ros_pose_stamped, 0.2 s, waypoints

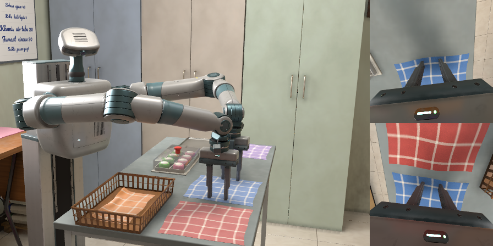R 700 58 13, 0 1 -100, -96 -28 0, 47. L 643 257 14, 1 -2 -100, 96 28 0, 48. Base. Camera 1389 -1148 569, -56 80 -21, 82 57 2
right_pose: {position: {x: 0.7005, y: 0.0585, z: 0.0134}, orientation: {x: -0.801, y: 0.598, z: 0.005, w: 0.004}}
right_gripper: {position: 0.0465}
left_pose: {position: {x: 0.6427, y: 0.2569, z: 0.0135}, orientation: {x: 0.598, y: 0.801, z: -0.006, w: 0.009}}
left_gripper: {position: 0.0481}
base: {forward: 0.0000, left: 0.0000, turn_left: 0.000}

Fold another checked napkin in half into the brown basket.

right_pose: {position: {x: 0.7004, y: 0.0586, z: 0.0114}, orientation: {x: -0.801, y: 0.598, z: 0.005, w: 0.004}}
right_gripper: {position: 0.0435}
left_pose: {position: {x: 0.6426, y: 0.2567, z: 0.0126}, orientation: {x: 0.598, y: 0.801, z: -0.006, w: 0.008}}
left_gripper: {position: 0.0441}
base: {forward: 0.0002, left: -0.0001, turn_left: -0.001}
